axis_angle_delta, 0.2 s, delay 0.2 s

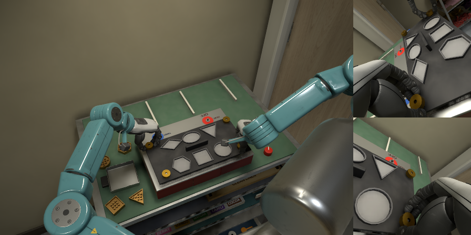R 468 -76 935, 0 0 -100, 89 -46 0, 23, tips 15 27 125, 24 65 125, 6 65 125. L 591 204 935, 0 1 -100, -25 97 1, 24, tips 15 -27 124, 24 -66 125, 7 -65 125. Base. Camera 14 309 1683, 64 -23 -73, -37 -93 -3

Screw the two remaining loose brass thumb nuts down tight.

right position: -0.1 0.0 0.0; rotation: 0.01 0.00 1.00 43.4; gripper: 2.9; thumb: -0.1 -0.3 -0.1; index: 0.0 0.4 0.0; middle: 0.0 0.3 0.0
left position: -0.1 -0.1 0.0; rotation: -0.02 0.00 1.00 43.5; gripper: 2.8; thumb: 0.0 0.2 0.0; index: 0.0 -0.2 0.0; middle: 0.0 -0.3 0.0
base: 0.0 0.0 0.0
